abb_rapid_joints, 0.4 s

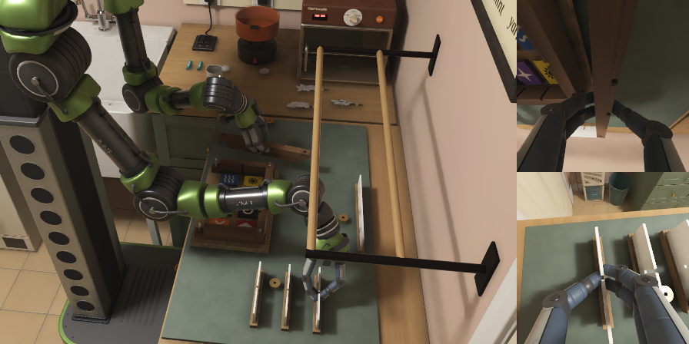R joints 4 22 84 -23 -69 167, 644 -374 53, -11 -50 -86, -99 5 10, 0, tips 0 -8 144, 12 6 146, -12 6 147. L joints -34 -3 124 -48 -106 -77, 473 77 90, 46 -12 -88, 20 98 -3, 14, tips 0 17 144, 12 -14 147, -12 -14 146. Torso joints 660. Base. Camera 575 -1070 1091, -7 72 -69, 99 11 1
T_ROB_R: MoveAbsJ [4.2,22.4,84.5,-23.4,-69.3,167.0], vmax, fine, tool0;
T_ROB_R: g_MoveTo 0.0;
T_ROB_R: Set_thumb [0.0,-8.2,144.3];
T_ROB_R: Set_index [11.5,6.3,145.9];
T_ROB_R: Set_middle [-11.5,6.0,146.7];
T_ROB_L: MoveAbsJ [-34.2,-3.1,124.1,-48.1,-105.7,-77.1], vmax, fine, tool0;
T_ROB_L: g_MoveTo 13.7;
T_ROB_L: Set_thumb [0.0,17.1,144.2];
T_ROB_L: Set_index [11.5,-13.6,146.5];
T_ROB_L: Set_middle [-11.5,-13.7,146.3];
Set_torso [659.7];
Set_base [0.0,0.0,0.0];

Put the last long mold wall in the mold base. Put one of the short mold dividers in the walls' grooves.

T_ROB_R: MoveAbsJ [4.2,22.4,84.5,-23.5,-69.2,167.0], vmax, fine, tool0;
T_ROB_R: Set_thumb [0.0,15.6,129.9];
T_ROB_R: Set_index [11.5,-11.0,136.6];
T_ROB_R: Set_middle [-11.5,-15.5,135.6];
T_ROB_L: MoveAbsJ [-39.6,-3.1,133.5,-40.2,-103.0,-100.8], vmax, fine, tool0;
T_ROB_L: g_MoveTo 0.6;
T_ROB_L: Set_thumb [0.0,-8.3,131.6];
T_ROB_L: Set_index [11.5,7.3,136.6];
T_ROB_L: Set_middle [-11.5,7.2,136.4];
Set_base [0.1,-0.2,0.0];
